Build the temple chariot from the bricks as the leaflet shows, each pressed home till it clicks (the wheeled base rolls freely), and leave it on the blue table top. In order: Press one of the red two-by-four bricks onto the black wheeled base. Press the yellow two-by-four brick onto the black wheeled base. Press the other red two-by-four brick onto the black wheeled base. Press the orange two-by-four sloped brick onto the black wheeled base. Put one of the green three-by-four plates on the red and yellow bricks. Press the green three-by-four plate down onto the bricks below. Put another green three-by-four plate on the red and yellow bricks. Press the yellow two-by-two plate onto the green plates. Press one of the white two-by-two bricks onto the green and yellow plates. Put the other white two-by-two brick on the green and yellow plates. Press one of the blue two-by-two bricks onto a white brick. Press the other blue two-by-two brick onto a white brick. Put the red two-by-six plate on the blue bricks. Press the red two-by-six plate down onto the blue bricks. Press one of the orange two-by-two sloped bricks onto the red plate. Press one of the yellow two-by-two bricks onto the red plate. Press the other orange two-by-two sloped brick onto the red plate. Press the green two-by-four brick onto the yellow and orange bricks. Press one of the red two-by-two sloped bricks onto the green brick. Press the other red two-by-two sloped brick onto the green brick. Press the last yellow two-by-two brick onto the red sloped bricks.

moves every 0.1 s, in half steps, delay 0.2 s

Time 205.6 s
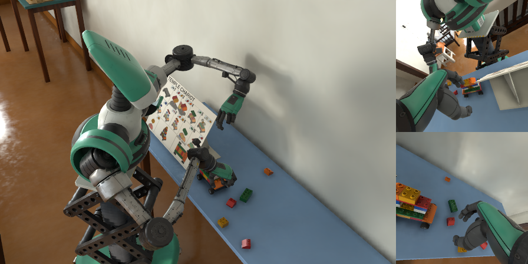C539 R531791520500600500597500525043t515517624i523576626m506576625r490540566l479539559e470761438 L541763586499600500555501584057t515489624i523417625m506417625r490460566l478461560e489716649

R520542443 L601584481500426496500
R511534466 L601584483500426496500
R505518485 L601584483499426497500e536516470
R501506494498500499500 L601584483499428497500e536514466
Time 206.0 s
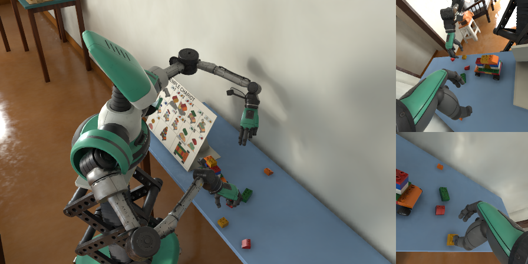C539 R536800507500600500597500525043t515517624i523576626m506576625r490540566l479539559e463760431 L561780582499600500507500600057t515489624i523417625m506417625r490460566l478461560e495719645

L596582483500432496500
L587580483502436496500
R499500502 L573578485501446498500
L559574487499458497500
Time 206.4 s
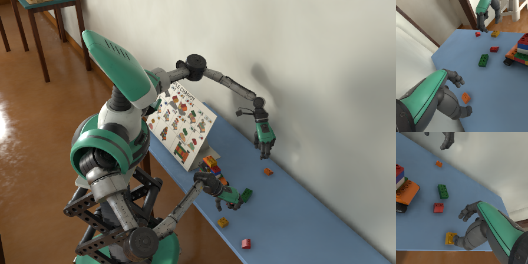C539 R536801506500600500597500525043t515517624i523576626m506576625r490540566l479539559e462760431 L581797578499600500461499592057t515489624i523417625m506417625r490460566l478461560e503723636

L536564493500474496500
L517548497502486496500
L504526500501494498500e507504490
hold
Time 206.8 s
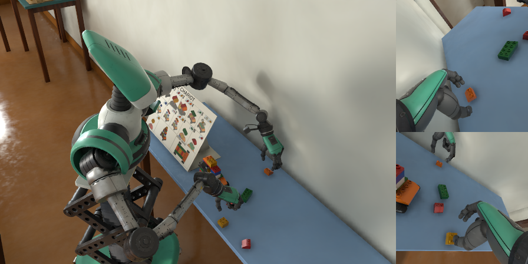C539 R536801506500600500597500525043t515517624i523576626m506576625r490540566l479539559e462760431 L589810577499600500442500582057t515489624i523417625m506417625r490460566l478461560e507729630

L501498498
hold
hold
hold
hold
